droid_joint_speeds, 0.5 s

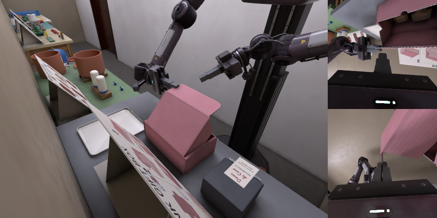R joints 38 17 -90 20 64 95 21, 482 -94 189, -12 99 2, -15 0 -99, 2. L joints 52 39 -118 117 41 -43 50, 410 -25 229, 71 -50 -50, 58 82 0, 0. Torso joints 924. Base. Camera 877 341 510, -50 -64 -59, -78 62 -2

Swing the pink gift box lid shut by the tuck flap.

[0.01, -0.04, -0.23, -0.12, -0.27, -0.16, -1.68, 1.00, 0.00, 0.00, 0.00, 0.01, 0.00, 0.00, 0.00, 1.00, -0.002, 0.000, 0.000, 0.000]
